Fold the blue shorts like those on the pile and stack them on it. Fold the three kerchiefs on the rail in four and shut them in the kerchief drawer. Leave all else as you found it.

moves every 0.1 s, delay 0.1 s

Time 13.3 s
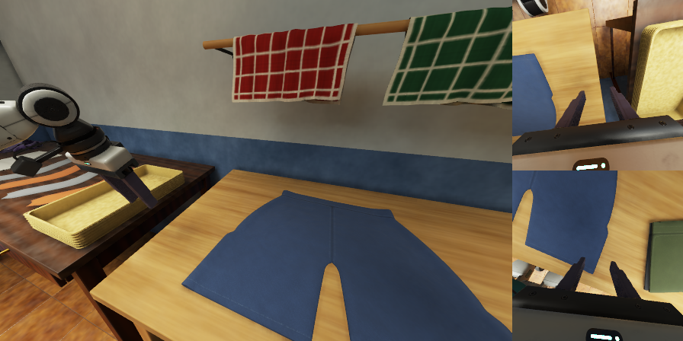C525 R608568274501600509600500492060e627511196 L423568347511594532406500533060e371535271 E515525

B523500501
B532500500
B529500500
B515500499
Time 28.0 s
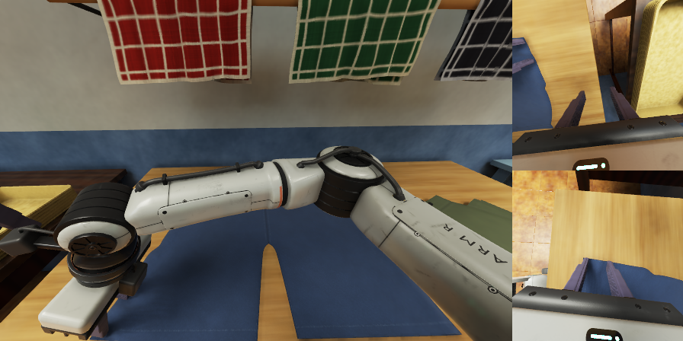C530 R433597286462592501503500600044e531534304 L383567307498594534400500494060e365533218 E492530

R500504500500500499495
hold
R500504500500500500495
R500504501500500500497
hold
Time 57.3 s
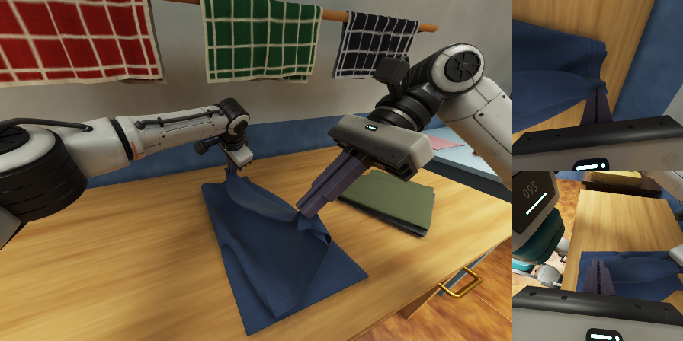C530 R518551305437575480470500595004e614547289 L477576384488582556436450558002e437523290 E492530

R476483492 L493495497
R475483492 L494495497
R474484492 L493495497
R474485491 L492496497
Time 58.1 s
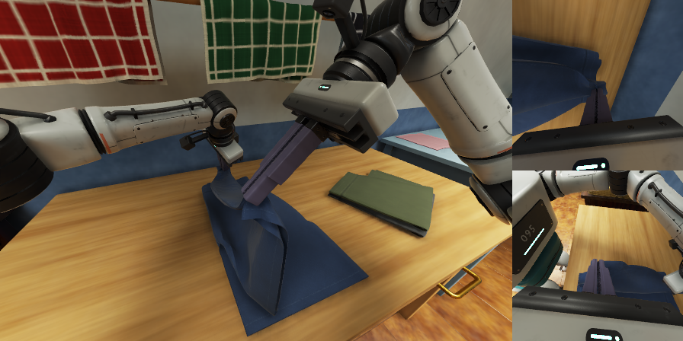C530 R496537298436574480470500595004e596537302 L471572381488582556436450558002e429520288 E492530

R474489491 L490496496
R479492493 L492497496
R485494494 L494498497
R492496497
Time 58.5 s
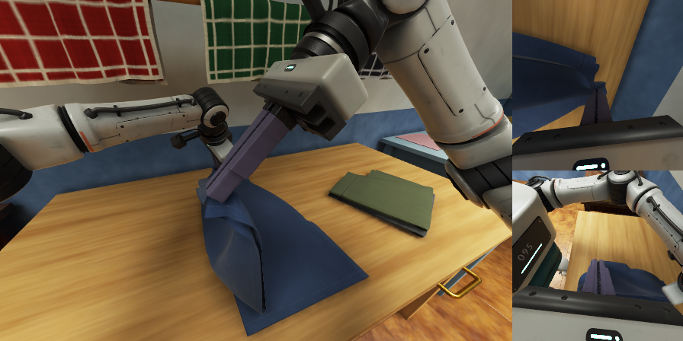C530 R486533294436574480470500595004e587532305 L467571380488582556436450559002e425519287 E492530

hold
hold
hold
hold
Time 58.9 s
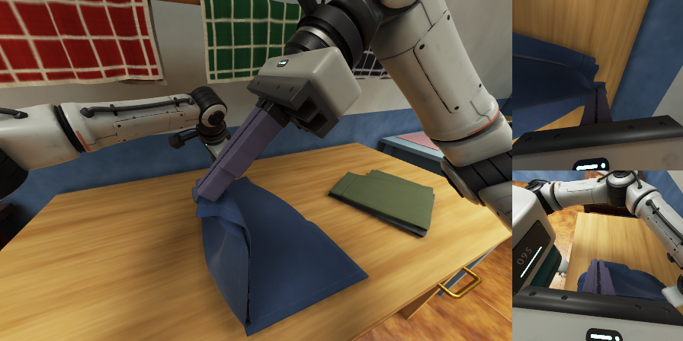C530 R484532293436574480470500595004e585531306 L467571379488582556436450558002e424519286 E492530

hold
hold
hold
hold
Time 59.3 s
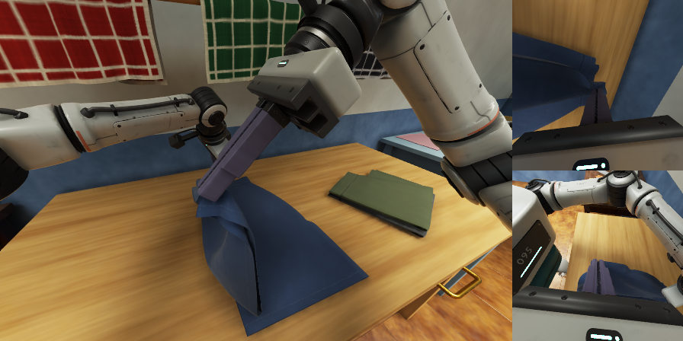C530 R484532293436574480470500595004e585531306 L467571379488582556436450558002e424519286 E492530

hold
hold
hold
hold
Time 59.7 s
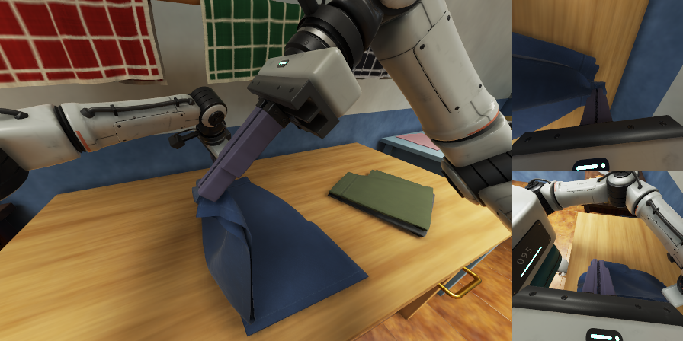C530 R484532293436574480470500595004e585531306 L467571379488582556436450558002e424519286 E492530

hold
hold
hold
hold
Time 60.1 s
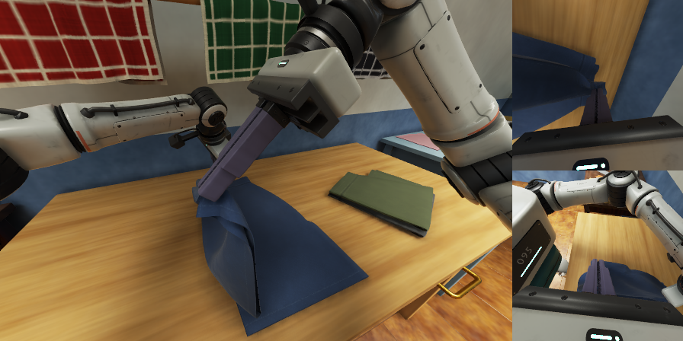C530 R484532293436574480470500595004e585531306 L467571379488582556436450558002e424519286 E492530

hold
hold
hold
hold
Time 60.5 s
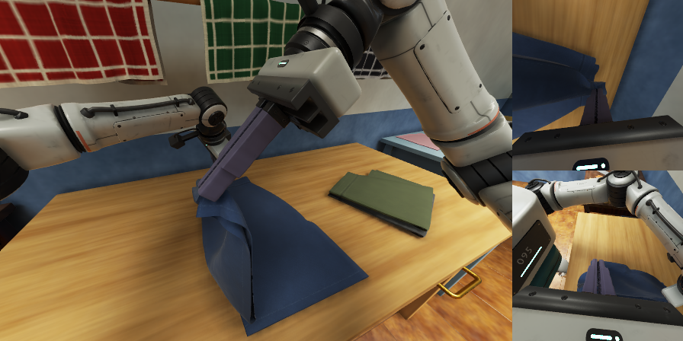C530 R484532293436574480470500595004e585531306 L467571379488582556436450558002e424519286 E492530

hold
hold
hold
hold
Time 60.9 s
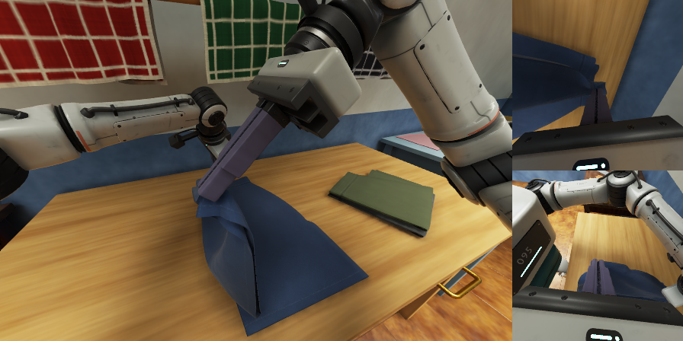C530 R484532293436574480470500595004e585531306 L467571379488582556436450558002e424519286 E492530

hold
hold
hold
R496500498 L499500500
R493501496499500501500 L498500500
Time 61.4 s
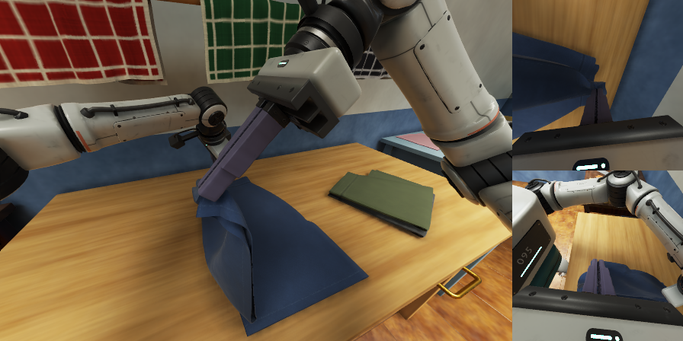C530 R484532293436574480470500595004e585531306 L467571379488582556436450558002e424519286 E492530

R489503493499500503500 L497500499
R488506492498499504500 L497500499
R492511494e503507500 L498501499
R498516498e506508499 L499502500
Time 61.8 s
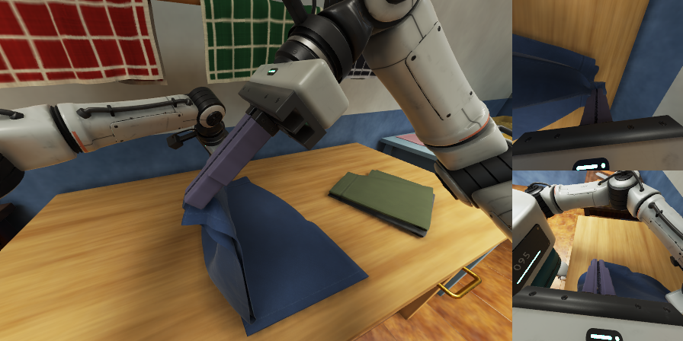C530 R480534291434572478469500595004e584533307 L466571379488582556436450559002e423519286 E492530

R504515500500500501500 L500503500
R507514500 L501503501
R511511502 L503502501
R514507504 L504501502
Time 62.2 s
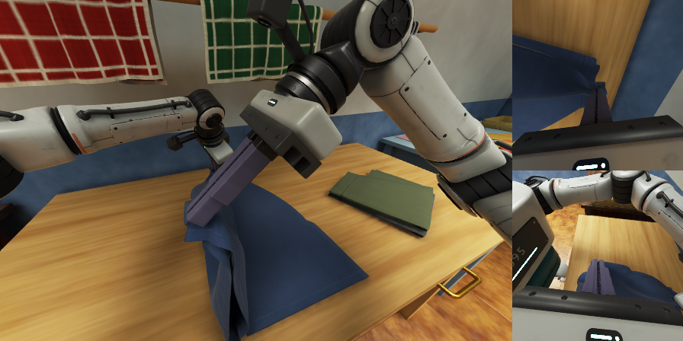C530 R481540290433571478469500595004e587537306 L466572379488582556436450559002e423519286 E492530

R517505505 L505501502
R517504506 L506501502
R516504506 L505500502
R516504505 L505500502
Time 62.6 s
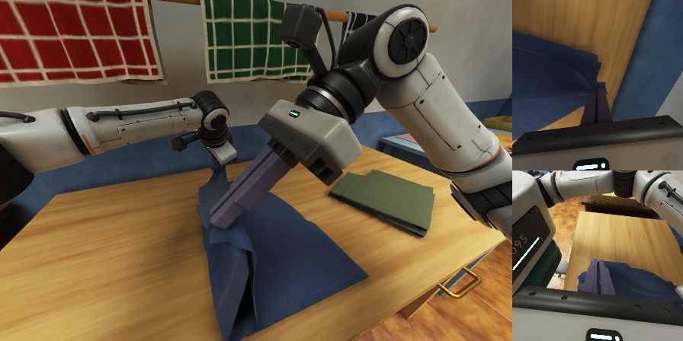C530 R488543293433570478469500595004e593541304 L468573380488582556436450559002e425520287 E492530

R516504505 L505501502
R516505505 L506501502
R516507505 L505502502
R516507505 L505502502
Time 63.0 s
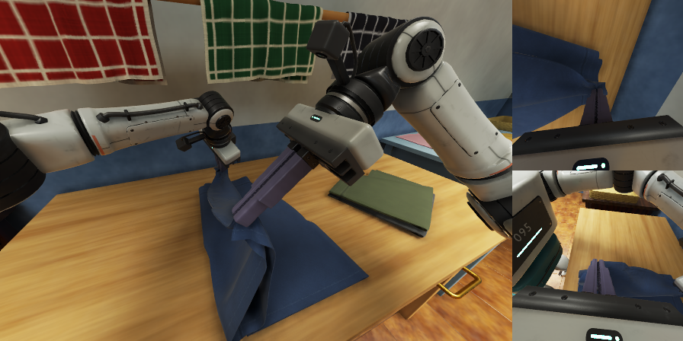C530 R495545295433571478469500595004e599543301 L470573381488582556436450559002e427520288 E492530

R515508505 L505502502
R514509505 L505503502
R514510504 L505503502e506498500
R514510504 L505503502
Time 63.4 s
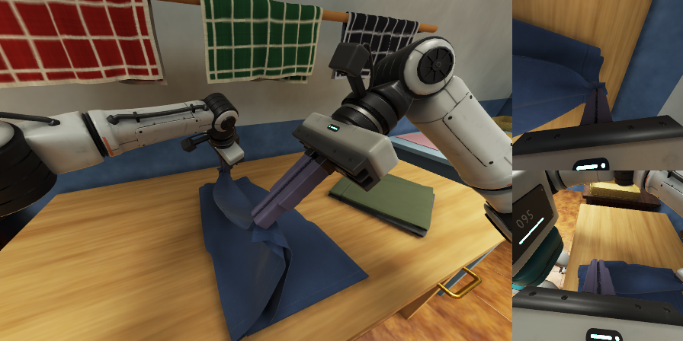C530 R501549297433571478469500595004e605547297 L472574382488582556436450559002e430521288 E492530

R514510504 L505503502
R514510504 L505504503
R514511504e514503488 L505504503
R513511504 L506503502
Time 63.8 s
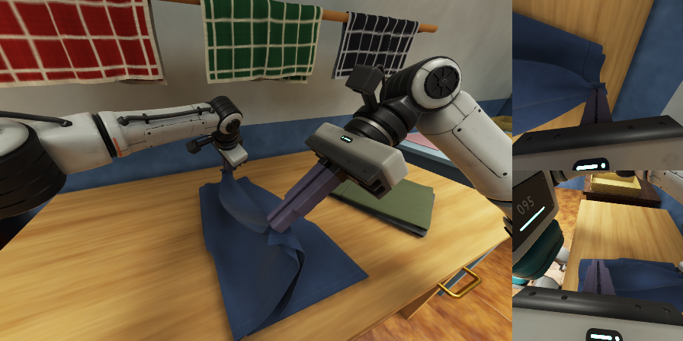C530 R507553299433571478469500595004e610550293 L474575383488582556436450558002e433521289 E492530

R513511504 L505503502
R513511504500500499500 L505503503
R513512504 L505503503
R513512504 L505504503
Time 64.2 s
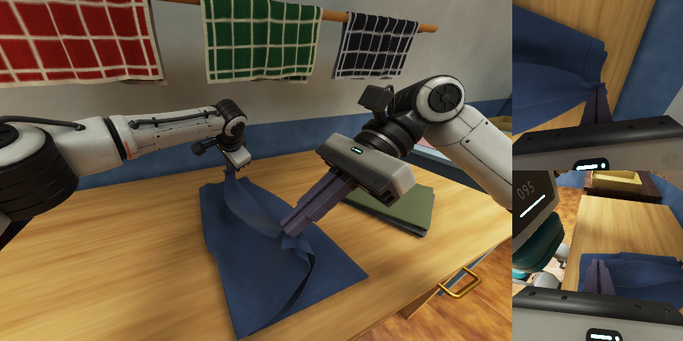C530 R513558301433571478469501595004e615551288 L477577384488582556436450559002e435523289 E492530

R513512503 L505504503
R512512503 L505504503
R511513503 L505504502
R511513503 L505504502
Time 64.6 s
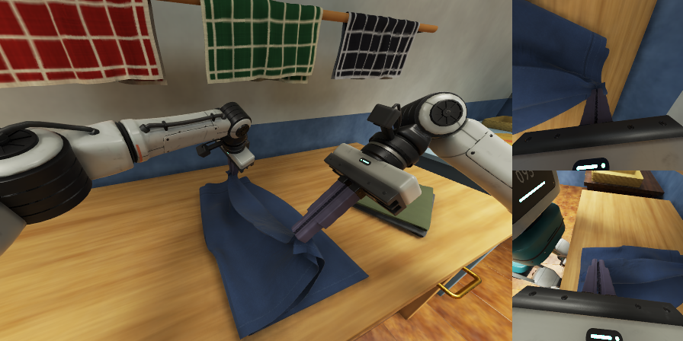C530 R519563303433571478469500595004e619553283 L479579385488582556436450559002e438524290 E492530

R511513503 L505505503
R511514503 L506505503
R510515503 L506506503
R509514503 L505506502
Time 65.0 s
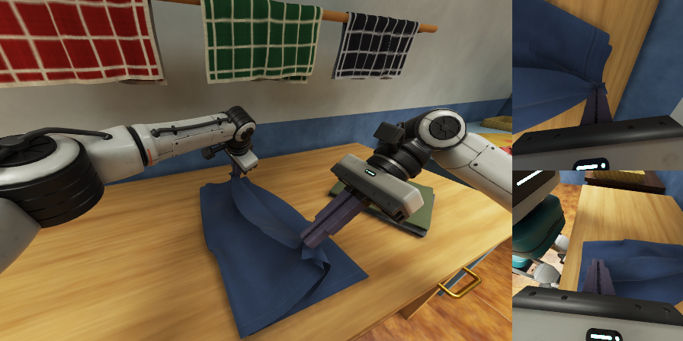C530 R524570304433571478469501595004e623555279 L481581386488582556436450559002e442526291 E492530

R507512502 L504505502
R505508501 L503503502
R503504501
hold
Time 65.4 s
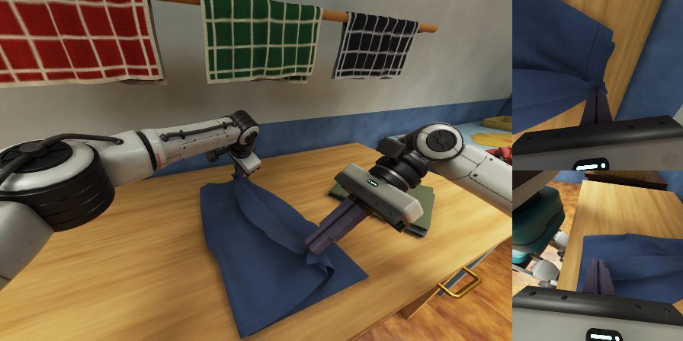C530 R527575305433571478469501595004e625556275 L483583387488582556436450559002e444528291 E492530

hold
R500500499
hold
hold
R502501501 L501500501
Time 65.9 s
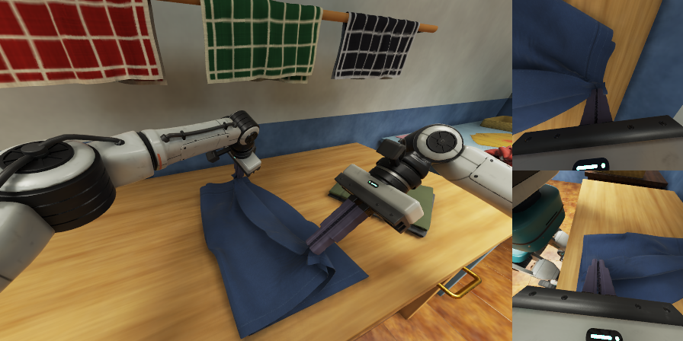C530 R527575305433571478469500595004e625556275 L483583387488582556436450559002e444528291 E492530

R504501502 L503501502
R506502502 L506502503
R507502503 L507502503
R508502503 L506502504
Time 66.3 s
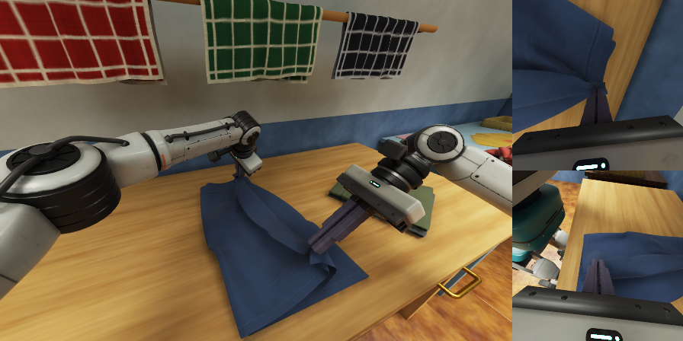C530 R528576306433571478469501595004e626556274 L484584388488582556436450559002e446529291 E492530

R508502503 L506502504
R507502503 L505502503
R505502502 L504501503
L502500502
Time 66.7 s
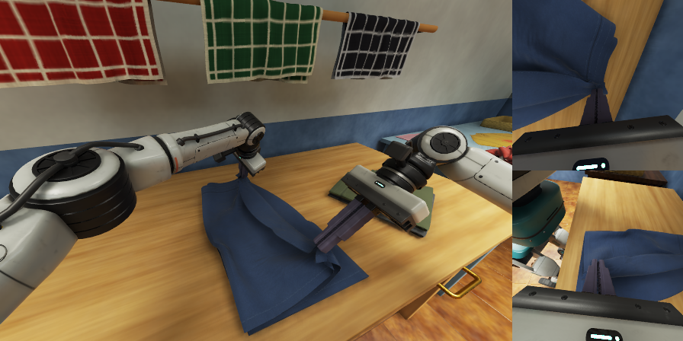C530 R532577307433571478469500595004e627555273 L487585389488582556436450559002e451530291 E492530

hold
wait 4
R500500500500500500536 L500500500500500500534
hold
hold
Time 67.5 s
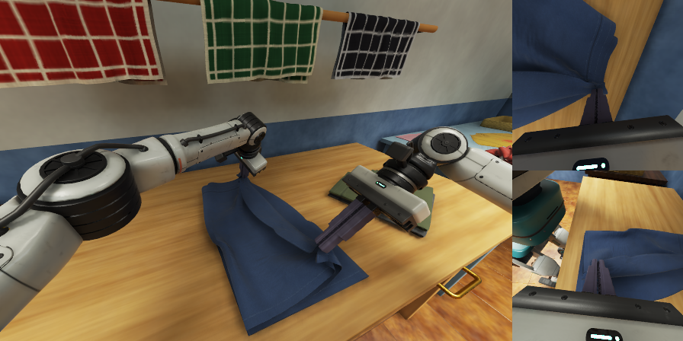C530 R532577307433571478469500595004e627555272 L487585390488582556436450559002e452531291 E492530

hold
hold
hold
hold
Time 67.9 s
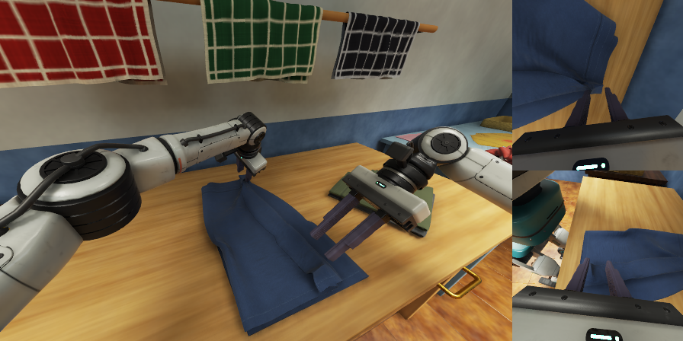C530 R532577307433571478469501595040e627555272 L487585390488582556436450558036e452531291 E492530

hold
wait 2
R499495502501499498508 L500492498500500500503
R497491505502499495524 L499484495500500500512
R493490509503498492500 L496479488499501498500
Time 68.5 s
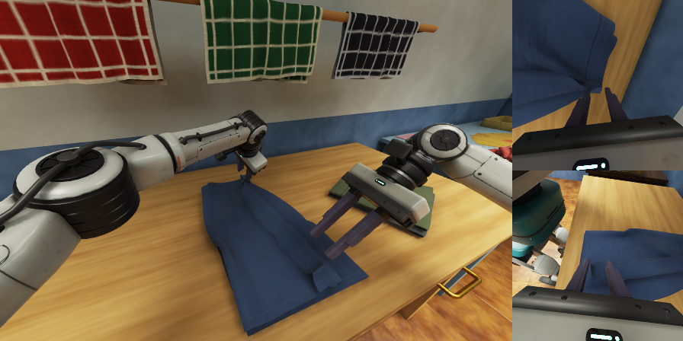C530 R532575308435573478468500595040e626555273 L487582389488582556436450559036e452530291 E492530

R491491512504498489533 L494479481498503497522
R490495511504499489500 L488485475496505495500e456481496
R492499509504500490525 L484493470495507493508
R493501506503500491500 L482497467495507493500
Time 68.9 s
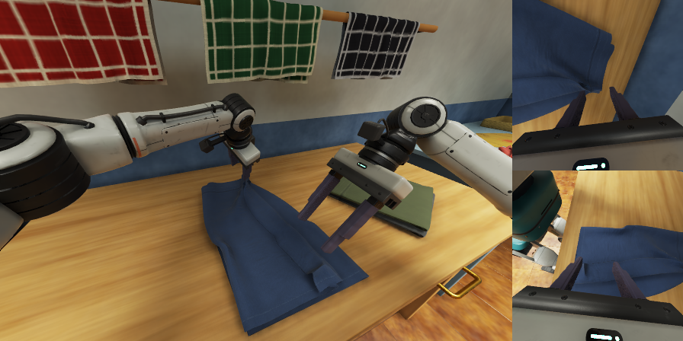C530 R528573312447583481466500594079e618554285 L484575380495584554437456564066e438523290 E492530

R493501505503500492506 L481498467495507493507
R493501505503500493500 L481499467495507494500
R493501505503501493508 L482500466495506494509
R492501504503501492500 L484500465495506494500e460502482
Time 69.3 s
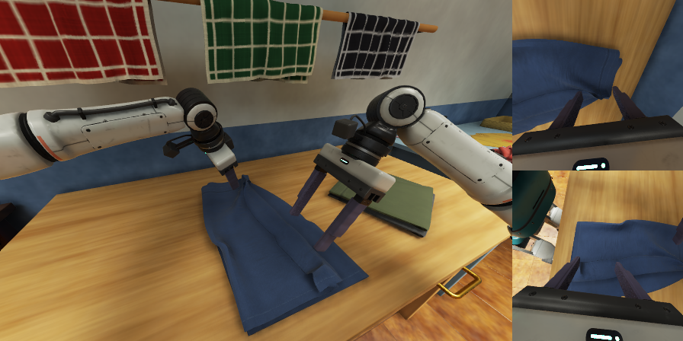C530 R525573315457589485466499594093e611551292 L476574365509587548440466572082e415521284 E492530

R491501504503500492510e484488514 L486500465495507493511e462503481
R489501505503500491500e483483514 L492501463494508492500e467506482
R488502505503500490507e481479514 L499502461493509492510
R488503504504500489500e479477513 L506505462494508493500
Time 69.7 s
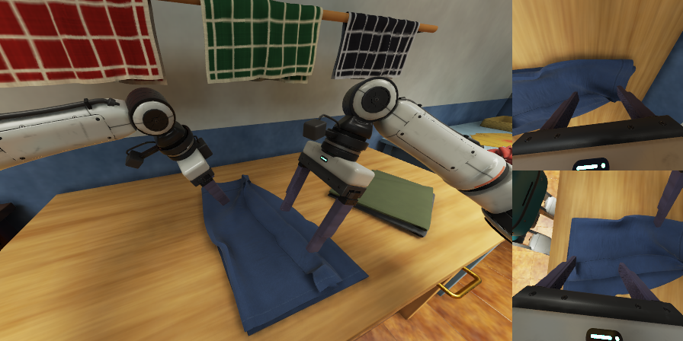C530 R521573317470595490467500594110e604546298 L471574349524588540445478581103e399522276 E492530

R488504504504500490506e480478511 L511507463494507494508
R488506503503500491500e480485510 L515510464494506495500
R488508503503500492505e480488509 L517512465495505495507
R489508502503500493500e482488507 L518514467496504495500
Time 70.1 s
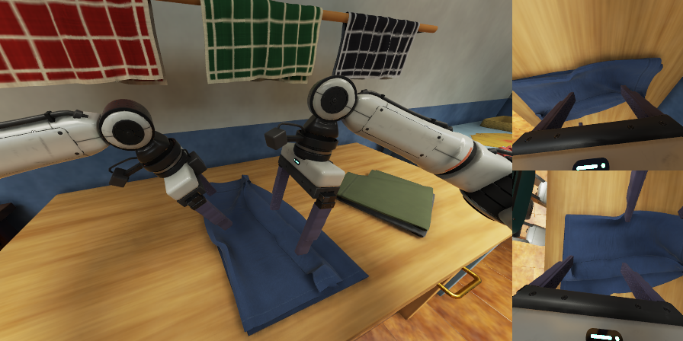C530 R515576318484599494467500594121e594538303 L477577333535589530452489587118e391526271 E492530

R489507501503500493505e482487506 L519513468496505495507
R489508501502500493500e481489506 L520514469496505496500
R490508501502500494500e482490505 L520514470497504496503
R493506500502500495500e487491503 L517512476497503497500
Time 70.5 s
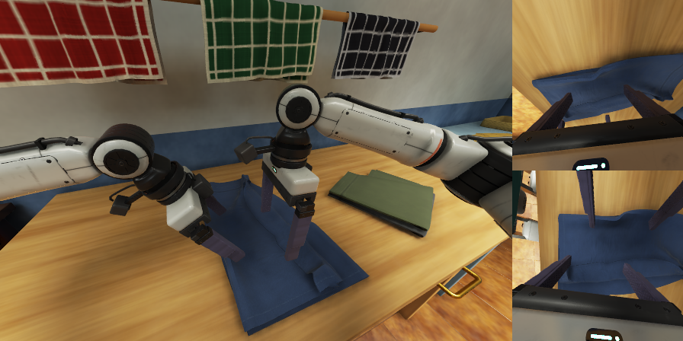C530 R511579319495600498467500594126e586532306 L485583319543587523458497591128e389529270 E492530

R495504500502500497500e491495502 L512508483497502498500
L507504491
R499501500500500500500
L500500500500501500500
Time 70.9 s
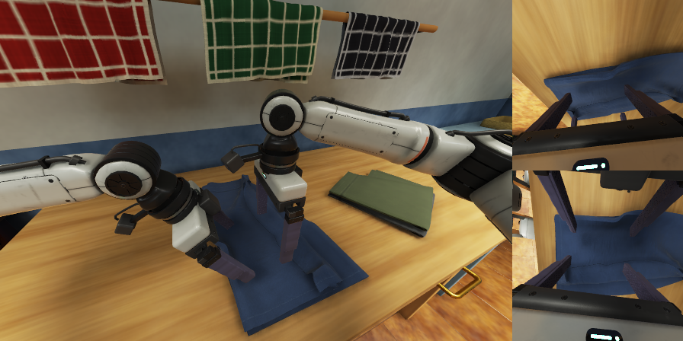C530 R509581319499600501467499594126e582530307 L490586313546587520460500591128e390531271 E492530

hold
hold
R501512500500494500500 L502506499
R501523500500487499500 L503511499
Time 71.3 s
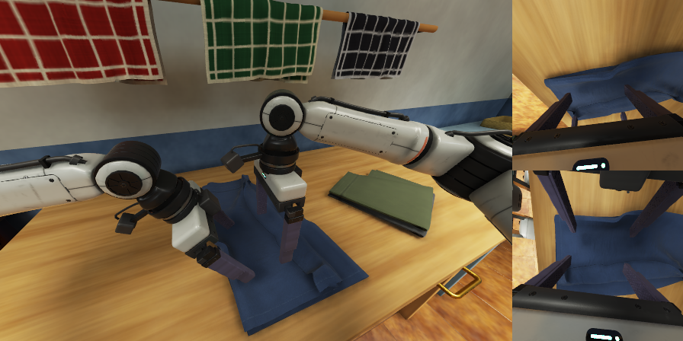C530 R508581319499600501466499594126e581530307 L490586313546587520460500592128e390531271 E492530

R501528501499485499500 L504513499
R501525501499487500500 L504512499
R501516501500492500500 L502507499
hold
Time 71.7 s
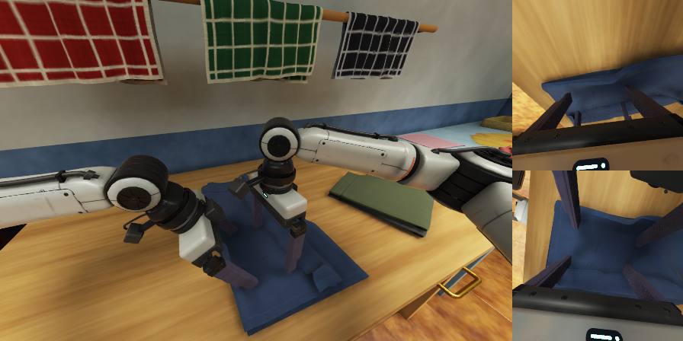C530 R509592319500600499447501585126e582536307 L492592312546587520460500592128e391534272 E492530

L500500500
hold
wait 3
L500501500
L500503500
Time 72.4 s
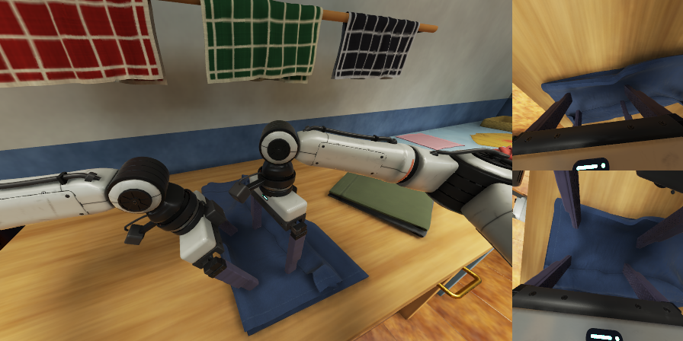C530 R509593319500600500447500585126e582537307 L492592312546587520460500592128e391534272 E492530

L500504500
L500504500
L500504500
L500504500
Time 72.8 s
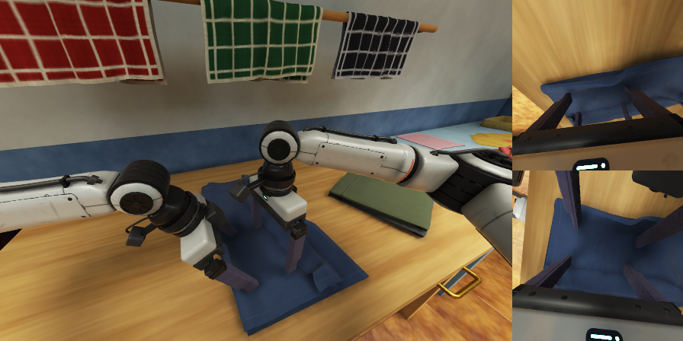C530 R509593319500600500447500585126e582537307 L492593312546587520460500592128e391535272 E492530

L500504500
L500504500
L499505500
L499505500
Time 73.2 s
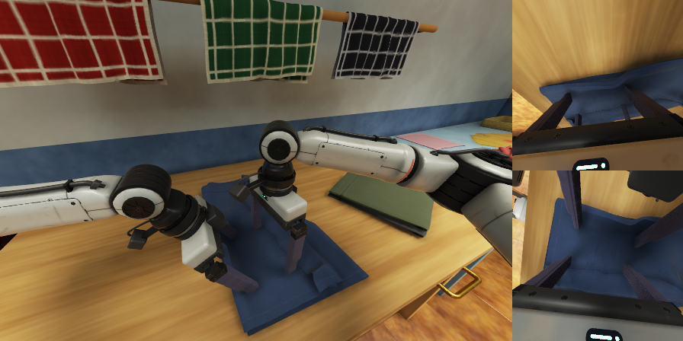C530 R509593319500600500447500585126e582537307 L492595312546587520460500592128e391536272 E492530

L500504500
L500505500
L500506500500500500500
L500500500
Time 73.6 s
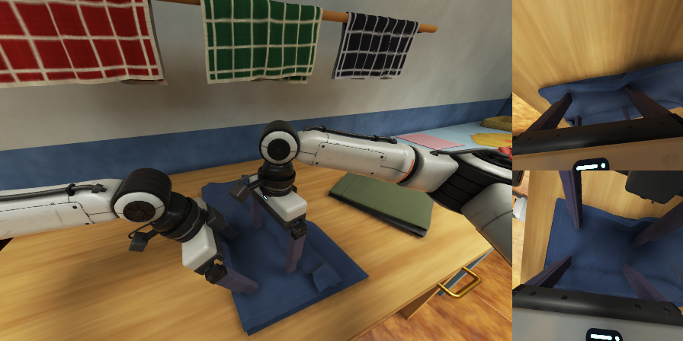C530 R509593319500600500447500585126e582537308 L492596313546586520460500592128e390536272 E492530

hold
L500501500
hold
hold
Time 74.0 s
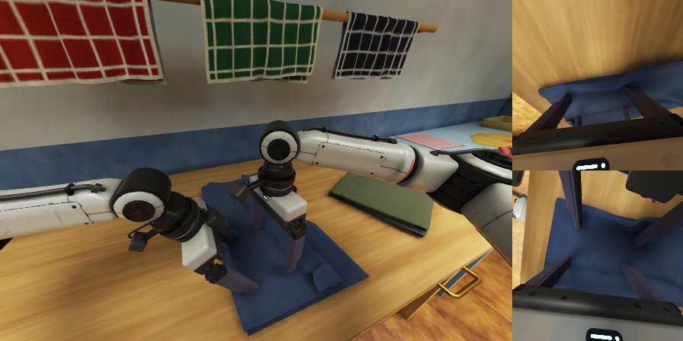C530 R509593319500600500447500585126e582537308 L492596312546586520460500592128e390536272 E492530

hold
hold
L499502500
L499503500
L500504500
hold
L499504500
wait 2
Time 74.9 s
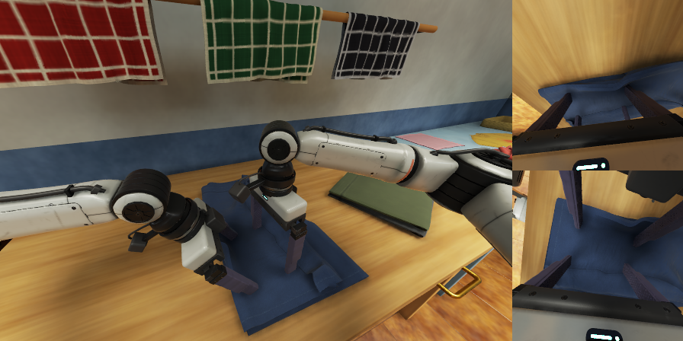C530 R509593319500600500447500585126e582537308 L492596312547586520460500592128e390537272 E492530

hold
R500501500
R500502500
R500503501
R500503501
R500503500
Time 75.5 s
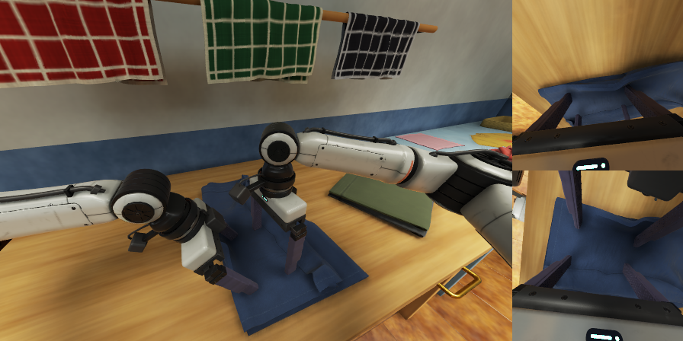C530 R509594319500600500447500585126e582537308 L492596312547586520460500592128e390537272 E492530

R500504500
R500504500
R500503501
R500503501
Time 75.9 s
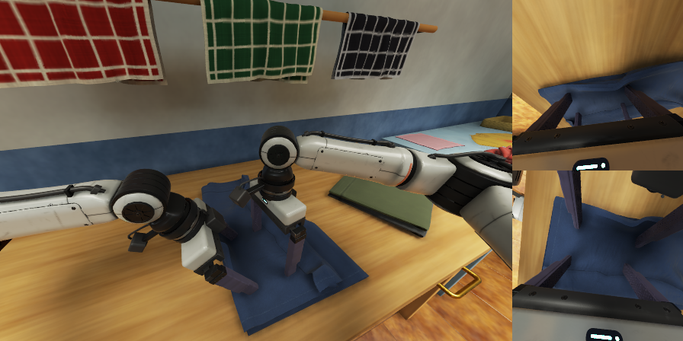C530 R509595319500600500447500585126e582538308 L492596312547586520460500592128e390537272 E492530

R500504501
R500504500
R500504500
R500503500
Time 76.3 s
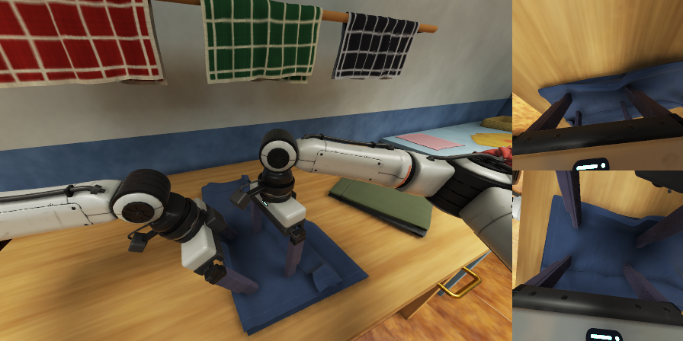C530 R509597319500600500447500585126e583539308 L492596312547586520460500592128e390537272 E492530

R500503500
R500504500
R500505500
R500500500
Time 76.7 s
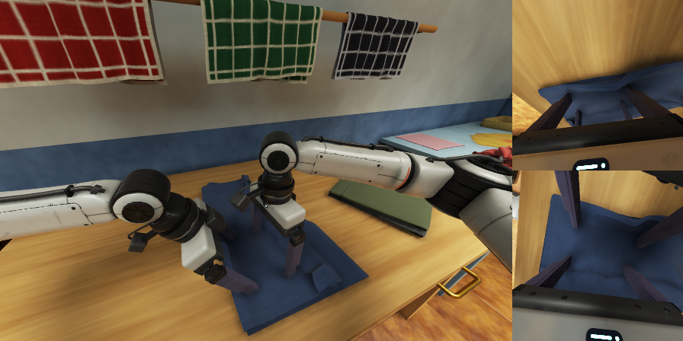C530 R509598319500600500447500585126e583539308 L492596313547586520460500592128e390537272 E492530

hold
hold
hold
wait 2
R502500501
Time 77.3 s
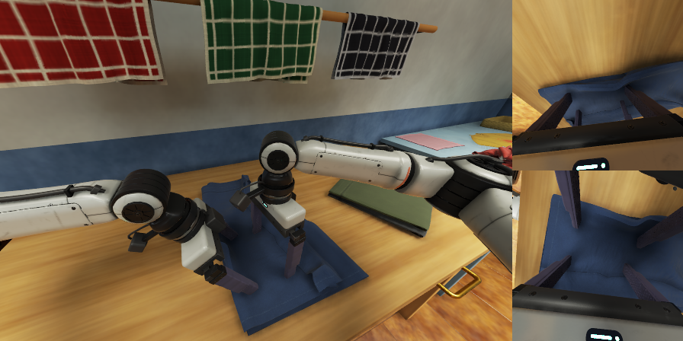C530 R509597319500600500447500585126e583539308 L492596313547586520460500592128e390537272 E492530

R504500502
R507500504
R509500505
R511500505
